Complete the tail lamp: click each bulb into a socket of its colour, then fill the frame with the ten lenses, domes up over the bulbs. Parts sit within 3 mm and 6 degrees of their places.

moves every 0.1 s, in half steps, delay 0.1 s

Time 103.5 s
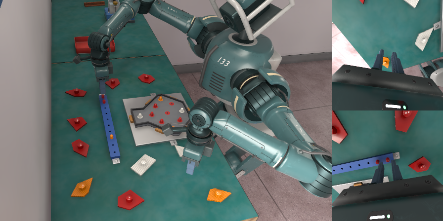C540 R448676486500600500472500596022e483605550 L531665380500600501538499593022e600626352

L498496456498504501500
L499498477
hold
hold
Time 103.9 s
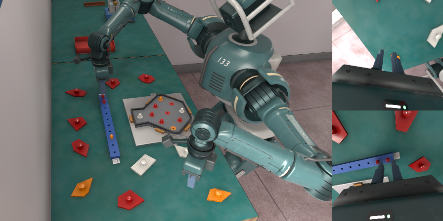C540 R448676486500600500472500596022e483605550 L531665371500600500540500592022e602628352

hold
R499522503
R499542503
R501542502
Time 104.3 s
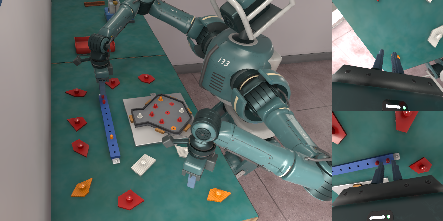C540 R448681487500600501472500596022e483607550 L531665371500600500540500592022e602628352

R499524498
R500510500
R500504500
hold
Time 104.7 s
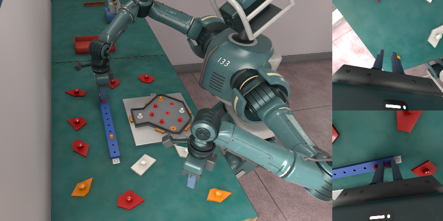C540 R448684487500600500472500596022e482609550 L531665371500600500540500592022e602628352

R500500500500500500478
hold
hold
hold
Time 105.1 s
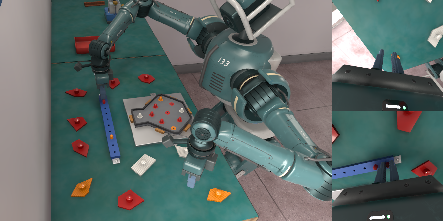C540 R448684487500600500472499596010e482609550 L531665371500600500540500592022e602628352

hold
hold
R500478500
R504456499
R525444492e513466506
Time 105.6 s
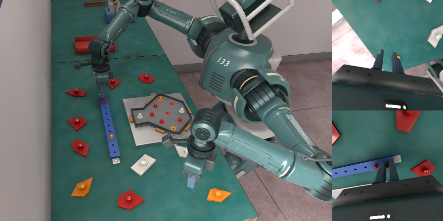C540 R448680486500600500472500596010e483607551 L531665371500600500540500592022e602628352

R550448485e515462505
R576464479e514466503
R593482474e513472499
R597496473e512474491
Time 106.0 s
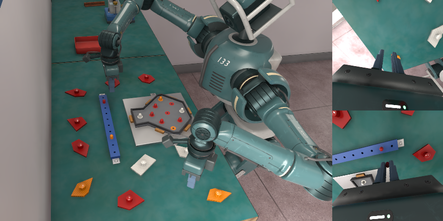C540 R463672482499600500472499596010e486599551 L531665372500600500540500592022e602627352

R598500470
R598500470
R599500472
R597500473e511476468
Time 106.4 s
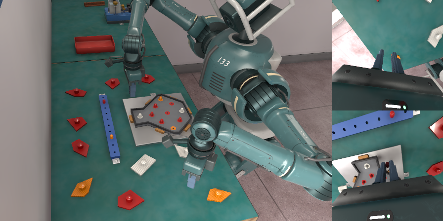C540 R484672475499600500472500596010e488595547 L531665371500600500540500592022e602628352

R599500472e512474461
R597500473e512476454
R594504472e513478450
R583516476e512486448
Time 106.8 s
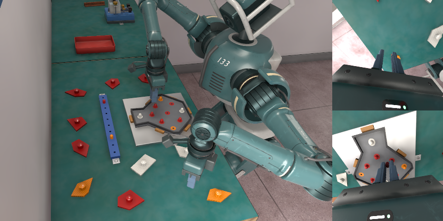C540 R505672469500600500472500596010e491589537 L531664371500600500540500592022e602627352

R567526480e508494450
R539528489
R517524495
R504514499
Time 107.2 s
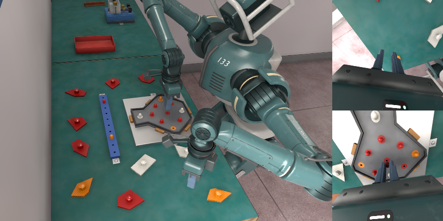C540 R515677466500600500472500596010e491589529 L531665371500600500540500592022e602628352

hold
R498500501500502500500
hold
hold
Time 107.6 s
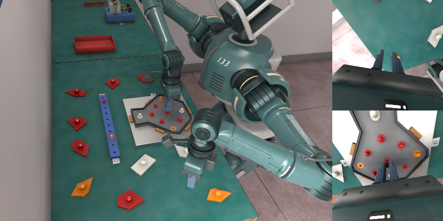C540 R515678466500600500472500596010e491589529 L531665371500600500540500592022e602628352

R500500500
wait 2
R502508499
R501516497
R501516497
R499512498
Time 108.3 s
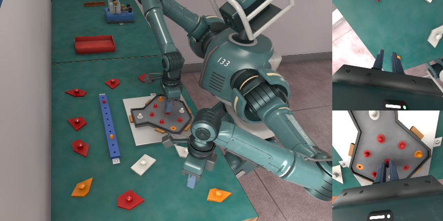C540 R515681466500600500472500596010e491590527 L531665371500600500540500592022e602628352

R500510500
R500510500
R500514500
R500516500
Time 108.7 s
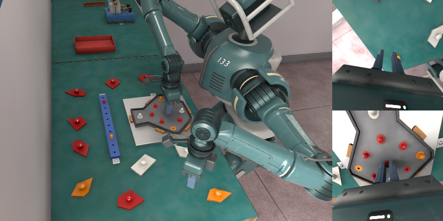C540 R515682466500600500472500596010e490591527 L531665371500600500540500592022e602628352

R500520500
R500526500
hold
hold
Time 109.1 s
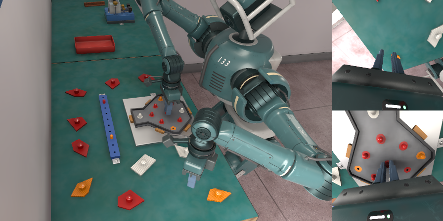C540 R515683466499600500472500596011e490591526 L531664372500600500540500592022e602627352

R500524500
hold
R500522500
R500514500
R500506500
R500500500
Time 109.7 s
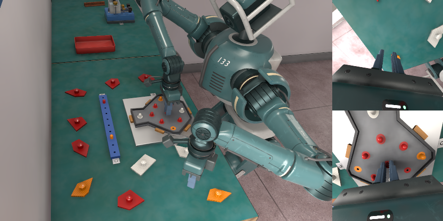C540 R515683466500600500472500596010e490591526 L531665372500600500540500592022e602628352

R500498500
R500496500
hold
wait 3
R500498500500500500510
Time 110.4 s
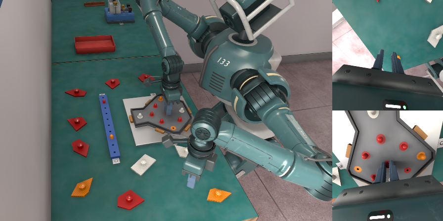C540 R515683466500600500472500596010e490591526 L531664371500600500540500592022e602628352

R500500500500500500507
hold
hold
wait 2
R500478500
